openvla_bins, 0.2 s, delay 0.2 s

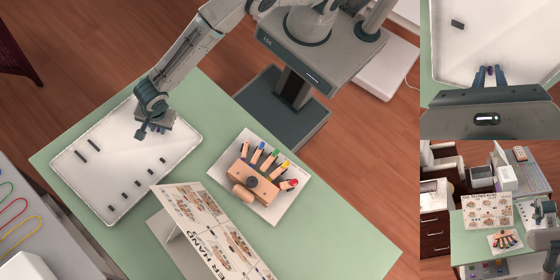R -160 -34 1137, -5 37 93, -96 -28 5, 22. Base. Camera 1904, 7 -40 -91

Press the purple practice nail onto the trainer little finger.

128 127 127 99 120 128 51 128 128 128
